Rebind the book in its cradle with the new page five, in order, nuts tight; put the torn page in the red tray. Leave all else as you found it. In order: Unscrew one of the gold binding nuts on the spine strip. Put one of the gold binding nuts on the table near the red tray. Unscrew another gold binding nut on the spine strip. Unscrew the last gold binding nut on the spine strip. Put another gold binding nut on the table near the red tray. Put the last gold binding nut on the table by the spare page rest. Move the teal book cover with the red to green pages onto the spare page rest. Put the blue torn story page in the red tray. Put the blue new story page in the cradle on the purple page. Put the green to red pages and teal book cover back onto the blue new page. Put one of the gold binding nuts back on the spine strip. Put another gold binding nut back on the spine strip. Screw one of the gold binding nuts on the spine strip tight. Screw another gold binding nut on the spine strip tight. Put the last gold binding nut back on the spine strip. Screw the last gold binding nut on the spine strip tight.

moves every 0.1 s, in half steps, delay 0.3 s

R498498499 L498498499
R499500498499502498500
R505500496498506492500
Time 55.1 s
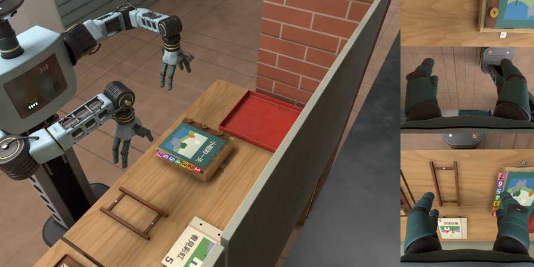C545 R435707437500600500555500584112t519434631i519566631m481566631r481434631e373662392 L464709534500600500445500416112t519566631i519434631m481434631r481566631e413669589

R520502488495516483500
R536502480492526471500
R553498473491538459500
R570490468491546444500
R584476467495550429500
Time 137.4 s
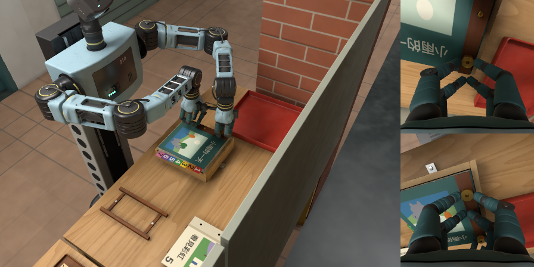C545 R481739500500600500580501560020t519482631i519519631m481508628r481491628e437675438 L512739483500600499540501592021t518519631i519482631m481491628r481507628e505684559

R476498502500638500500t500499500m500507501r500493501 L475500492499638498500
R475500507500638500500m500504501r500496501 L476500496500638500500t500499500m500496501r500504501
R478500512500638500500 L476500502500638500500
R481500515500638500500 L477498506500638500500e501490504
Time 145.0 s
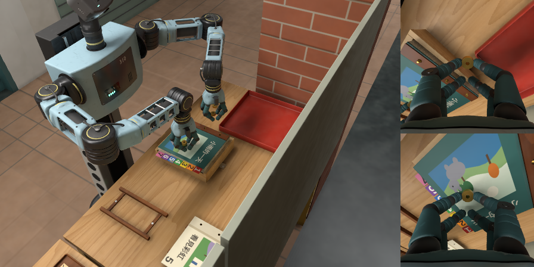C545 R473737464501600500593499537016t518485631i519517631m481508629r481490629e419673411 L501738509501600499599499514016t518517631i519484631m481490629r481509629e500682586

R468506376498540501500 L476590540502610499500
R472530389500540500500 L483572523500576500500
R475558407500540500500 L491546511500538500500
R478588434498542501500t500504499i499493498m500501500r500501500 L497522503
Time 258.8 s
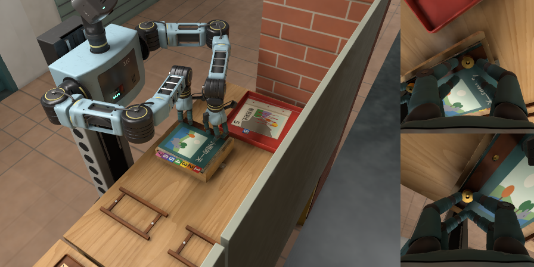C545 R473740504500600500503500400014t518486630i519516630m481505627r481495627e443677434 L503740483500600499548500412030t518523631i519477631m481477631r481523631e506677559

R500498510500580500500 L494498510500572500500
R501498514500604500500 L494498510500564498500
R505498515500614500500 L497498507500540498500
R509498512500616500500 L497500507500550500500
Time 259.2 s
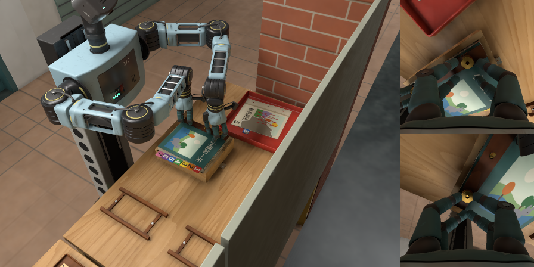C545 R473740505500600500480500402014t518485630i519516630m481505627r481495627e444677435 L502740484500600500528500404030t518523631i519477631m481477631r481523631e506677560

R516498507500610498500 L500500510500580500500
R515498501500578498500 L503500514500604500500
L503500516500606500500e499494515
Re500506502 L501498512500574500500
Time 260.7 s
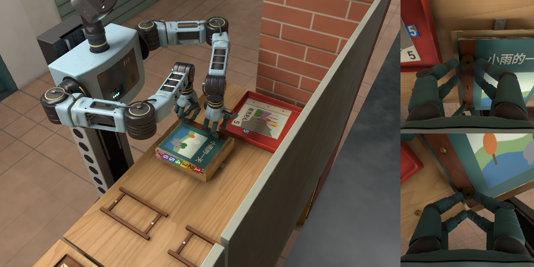C545 R475740509500600500412500452013t518487630i519516630m481505627r481495627e445678439 L503740488499600500443499418030t518523631i519477631m481477631r481523631e506676563

R507498496498540500500 L503498503500540498500
R514498497498582500500 L506498507500574498500
R518500496500608500500 L506498507500568500500
R519500492500614498500 L502500502500542500500
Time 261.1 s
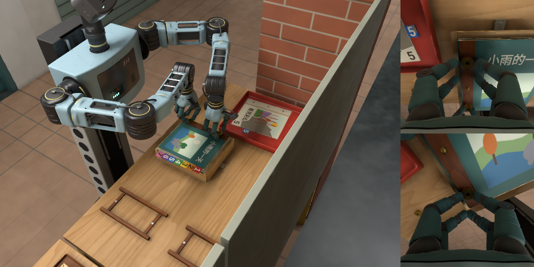C545 R475740509500600500411500454013t518487630i519516630m481505627r481495627e445678439 L503740488499600500442500418030t518523631i519477631m481477631r481523631e506677563

R517498486500616498500 L504500499500550500500
R516498480498610500500t501516492i500477488 L508498500500580500500
R508498480498576500500 L512498499502604498500
R498500480498538500500t502515493m500482490r500518490 L512498497502606498500
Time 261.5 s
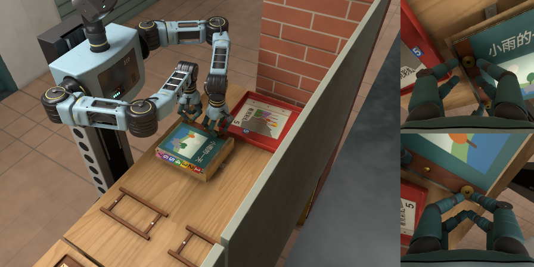C545 R479740511500600500401500517007t517489630i519512629m481505627r481495627e445678441 L505740490500600499416499446030t518523631i519477631m481477631r481523631e506677565

R492500481 L507500496502574498500e500494502
Rt502507497i500483491 L501500496500536500500
Rt502504499i500486493m500485493r500514493 Lt501500500
Rt502500501i500491496m500489495r500511495 L494498491
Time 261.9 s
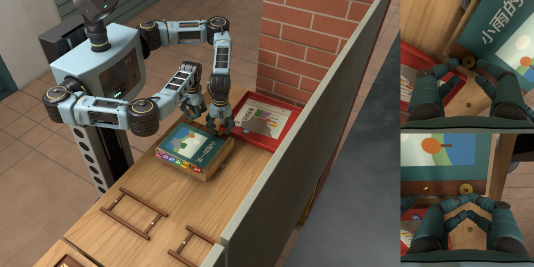C545 R481740511500600500417500556000t516498626i519507628m481505627r481495627e445678441 L508740490500600500400500504031t518523631i519476631m481477631r481523631e506677565

Rt502497502i500497499m500494498r500506498 Li500502500
R492502481i500497499r500506498
R490502482t502493503i500501501m500499500r500501500 Lt499500500
R488502482498496500500t502489504i500506503m500505502r500495502 L494496491500498500500i500503499
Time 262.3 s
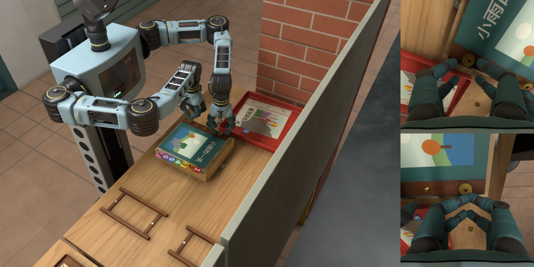C545 R481739511500600500418500557000t516499627i519506627m481506628r481494628e445678441 L508740491499600500401499512032t519523631i519475631m481477631r481523631e506676565

R486500483498484500500t502478504i500518503m500518502r500482502 L492494492500486500500
R486500485498468500500t503476504i500519503m500518502r500482502 L490492490500470500500i500504499
R483502487498434500500t504476503i500517502 L484494491500436498500i500502499
R479502498500400500500t503483501i500507501 L480498494500402500500i500500501
R479500507500378500500t501497500i500502500 L481500498500380500500i500499500
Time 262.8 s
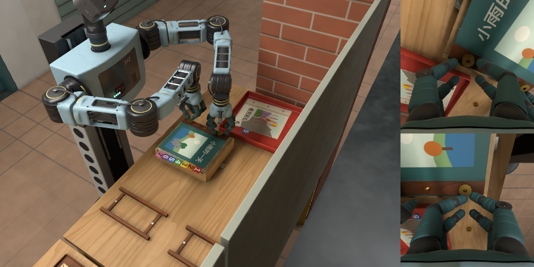C545 R480739510500600500415500553010t515489628i519516630m481515630r481484630e445678441 L508740490499600500400499507030t518523631i519477631m481477631r481523631e506676565

R479500507500372500500t500504500i500499500 L481500498500372500500
R479500497500370500500 L481498490500370500500i500499500
R479498488500372500500 L484498481500370500500e502496479
R480498484500372500500 L489498478500370500500
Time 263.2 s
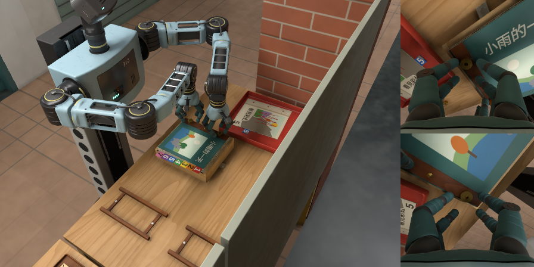C545 R477739509500600500400500493040t519470631i519526631m481525631r481475631e445678440 L505740489500600500414500449029t518523631i519477631m481477631r481523631e506676565

R482498483500372500500t500501500 L493498479500372500500
R488500482500370500500 L498500480500372500500
R492500481500370500500m500499500r500501500 L502500481500370500500
R495500479500370500500t500505499i500492498m500492498r500508498 L504500481500370500500
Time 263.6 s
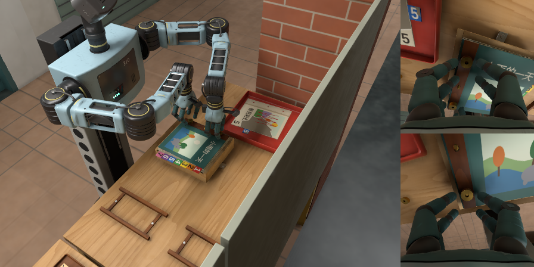C545 R474739507500600500437500423035t519474631i519525631m481525631r481475631e444677437 L502739486500600500479500402030t518523631i519477631m481477631r481523631e506676562

R499500478500372500500t500501500i500499500m500499500r500501500 L508500482500370500500
R504500479500372500500t500508498i500488497m500488497r500512497 L511500485500372500500e500498482
R508502482500372500500t500503501i500497501m500497501r500503501 L514500489500372500500
R511502485500370500500t500504500m500498500r500502500 L517500492500372500500
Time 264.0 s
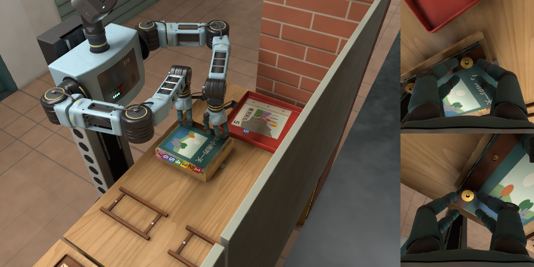C545 R473739504500600500514500401029t519477631i519522630m481522630r481478630e443676434 L503740482500600500558500418030t518523631i519477631m481477631r481523631e506677559

R514502489500378500500t500504499i500493498m500494498r500506498 L516502497500378500500
R508500492500416500500t500513495i500480492m500481492r500519492 L510502498500416500500
R503500497500458500500t500517492i500472486m500474487r500526487 L504500499500458500500
Rt500516493i500474487m500480490r500520490
